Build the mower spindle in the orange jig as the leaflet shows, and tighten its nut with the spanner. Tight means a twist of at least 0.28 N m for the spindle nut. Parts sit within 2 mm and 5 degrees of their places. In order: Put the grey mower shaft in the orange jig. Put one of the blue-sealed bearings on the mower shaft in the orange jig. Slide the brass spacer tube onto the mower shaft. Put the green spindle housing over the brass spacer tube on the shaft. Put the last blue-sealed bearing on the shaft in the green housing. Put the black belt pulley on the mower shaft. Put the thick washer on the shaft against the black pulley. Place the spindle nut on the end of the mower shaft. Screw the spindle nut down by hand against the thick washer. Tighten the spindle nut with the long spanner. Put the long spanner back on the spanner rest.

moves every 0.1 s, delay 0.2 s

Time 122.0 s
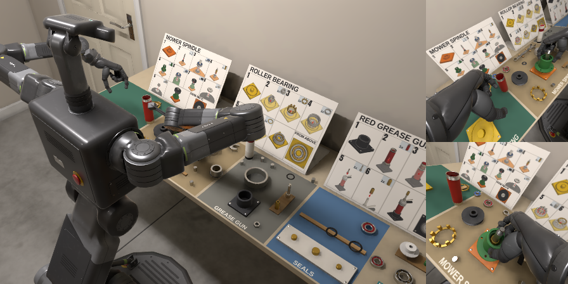C541 R458744536470594515545500589030t514517624i514578625m506545563r490543556l478542551e523672463 L398717581516594469412499453035t515488624i515419626m506456574r490460566l479461559e306662541

hold
R501499499t502518497i503482497 L504500501
Rt501506499i501494499 L508501504
Rt500499500i500501500 L515503508501501500500
Rt500499500i499501500 L521505513501502500500
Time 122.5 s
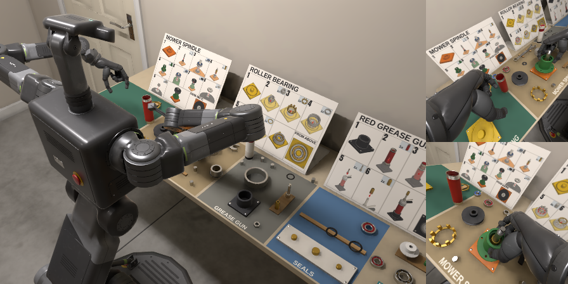C541 R458744536470594515545500589030t514516624i515579625m506545563r490543556l478542551e523673463 L399717582516594469412499453035t515488624i515419626m506456574r490460566l479461559e307663543

R501498499t500498500i500501500 L529507518500503500500
R502498498t500498500i500502500 L535509522500504500500
R505496497t500493500i500505500m500500502r500499501l500499501 L540511525501504500500
R509494495t500491500i500509500m500499506r500500503 L543514527501504500500
R515490491t501492500i500506500m500498507r500498506l501498505 L542518526501504500500
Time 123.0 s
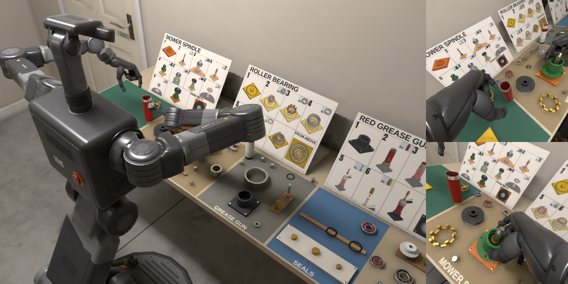C541 R459744535470594515545500589036t514513624i514583625m506545563r490543556l478542551e523672462 L415722593514594468409500459035t515488624i515419626m506456574r490460566l479461559e321675557

R521487486t501496500m500499507r500499503l501499504 L539523524501504500500e545523522
R527484481500501500500m500500506r500497504l501499506 L534529521501504500500e542519517
R531483477t501504500i501497500m500501505r500499505l500499505 L529534518501503500500
R534482473500501500500t500510500i500491500 L524537515501502500500
R537481469500502500500t500512500i500487500m500500501e514481451 L520538512501502500500
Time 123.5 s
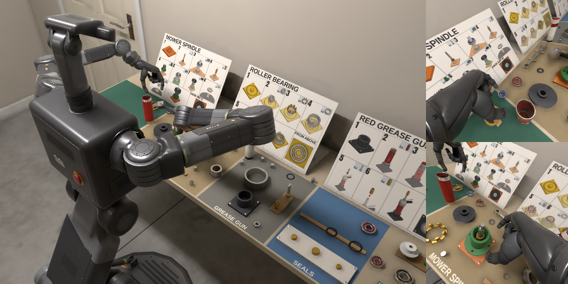C541 R471737528470594515546500589045t515506624i515588625m506543573r490540563l479539558e530665449 L435736606512594467406500466035t515488624i515419626m506456574r490460566l479461559e344688568

R537482467t500511500i500488500e511482447 L515533509
R537482466500502500500t500509500i500493500e508483443 L512529507501501500500
R536483466t500503500i500495500e503486443 L508520505
R536483465500502500500t500501500i500496500e499489441 L506513503
R535483463500502500500t500499500i500499500 L503507502501500500500
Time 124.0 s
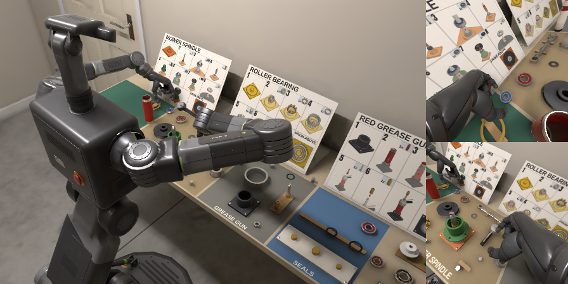C541 R491728511471594517549500587023t515520624i515574625m506543574r490540566l478539560e535657420 L443753611511594467405500468035t515488624i515419626m506456574r490460566l479461559e358696569

R532483463500502500500t501505499i501494499l501500499 L501503500
R528485464499502500500t500501500i500499500l501500500e489510441 L500500499
R525486465499502500500t500504499i500496499
R519489468t500511498i501489498m500500498r500500498l500501498
R514491473t500501500i500499500m500500501r500500501l500501500
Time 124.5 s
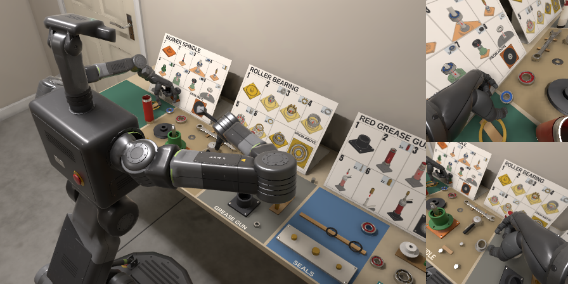C541 R507720492471594518552500585019t515522624i515570625m506543574r490540566l479539559e530659388 L444755611511594468405500468035t515488624i515419626m506456574r490460566l479461559e360697569

R509493480500501500500t500506499i500495499m500500499r500500499l500500499
R505495486t500494501i499507501m500500501r500500501l500500501
R502497492t500496501i499505501
R501498496m500500501r500500501l500500501
hold
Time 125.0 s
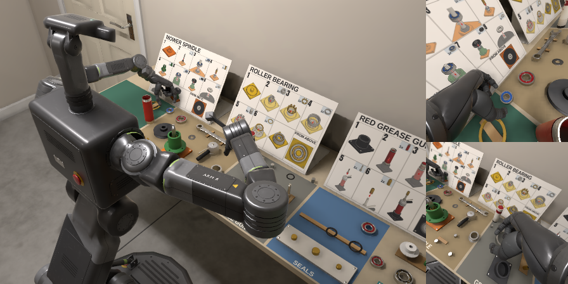C541 R512717483471594518553500585016t515525624i515569625m506543574r490540565l479539559e524664375 L444755611511594468405500468035t515488624i515419626m506456574r490460566l479461559e360697569

hold
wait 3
R499499500 L499498499
hold
L499499500
hold
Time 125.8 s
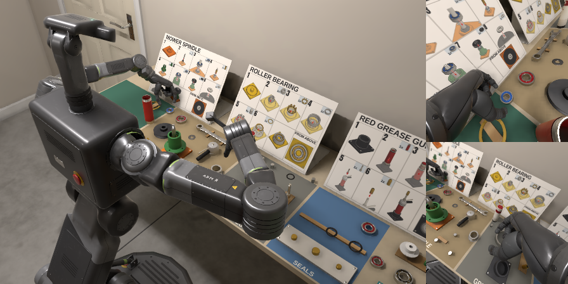C541 R512717483471594518553500585019t515523624i515571625m506543574r490540566l478539560e524664375 L444755611511594468405500468035t515488624i515419626m506456574r490460566l479461559e360697569

hold
L501502498
L502505497
L504509496
L505513494501500499500
L505514493
